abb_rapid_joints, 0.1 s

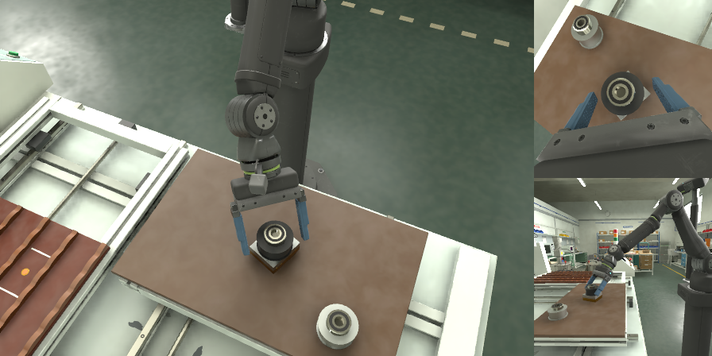R joints 77 41 85 48 24 113, 238 -656 46, 42 -50 -76, -76 -64 0, 100. Camera 376 -1001 744, -24 54 -81, 91 41 0
MoveAbsJ [77.1,41.3,85.0,47.8,23.8,113.4], vmax, fine, tool0;
g_MoveTo 99.6;

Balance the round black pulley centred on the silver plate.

MoveAbsJ [77.3,40.6,85.5,47.4,24.1,113.8], vmax, fine, tool0;
g_MoveTo 99.0;
